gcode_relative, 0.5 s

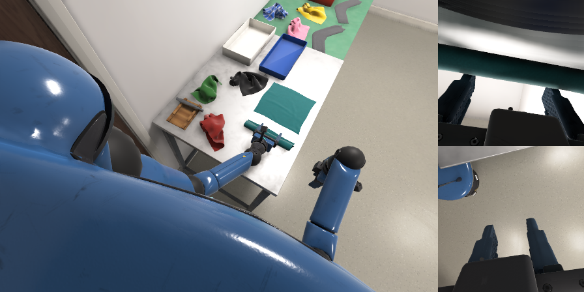R 469 -191 101, 0 0 -100, 100 -6 0, 40. L 628 57 39, 92 -6 -38, 6 100 0, 88. Base. Head 30 64. Camera 83 31 861, 38 22 -90, 50 -87 0

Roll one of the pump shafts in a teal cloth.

T2 G91 G1 X-2.7 Y0.4 Z-3.9
